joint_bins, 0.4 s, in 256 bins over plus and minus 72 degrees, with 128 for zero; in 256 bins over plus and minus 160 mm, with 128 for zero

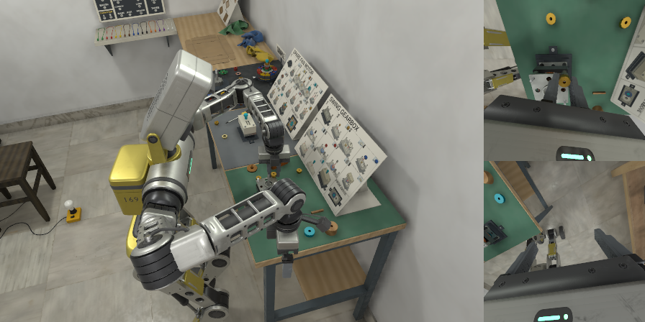R joints -19 128 34 105 -53 89 -147, 380 -309 292, 0 0 -100, 0 -100 0, 110. L joints 94 43 -90 116 -87 91 163, 386 141 130, 0 0 -100, 100 1 0, 21. Torso joints 387. Base. Camera 309 -805 1055, -3 74 -67, 100 0 -5

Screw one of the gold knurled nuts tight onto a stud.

128 128 128 129 127 127 128 255 127 128 128 128 127 128 75 0 131 128 128 128
